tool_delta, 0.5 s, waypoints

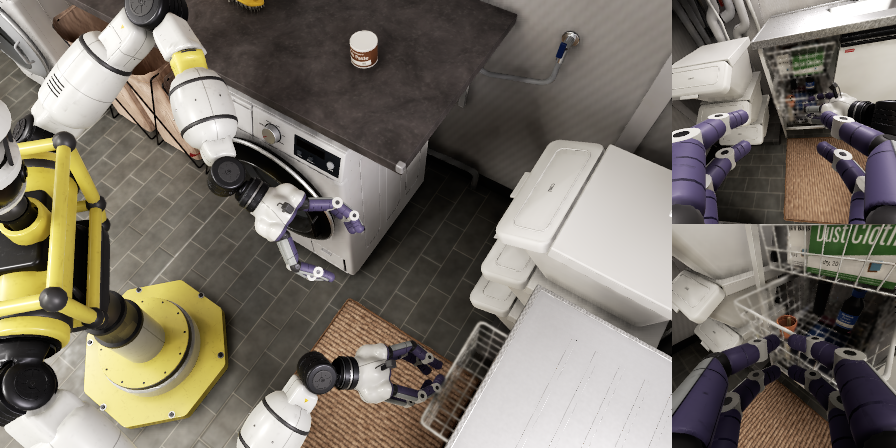R 137 1503 333, 88 47 7, 8 0 -100, 12, tips 29 -19 235, 29 19 235, -29 19 234, -29 -18 234. L -94 1229 590, 78 50 -38, -53 19 -83, 119, tips 29 73 234, 29 -72 235, -29 -72 235, -29 73 235. Camera 1644, -7 88 48, 100 8 0

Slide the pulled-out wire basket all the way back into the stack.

R524544545499499499505t500500500i500505502m500500500r500500500 L500500500500500500501t500500500i500500500m500500500r500500500
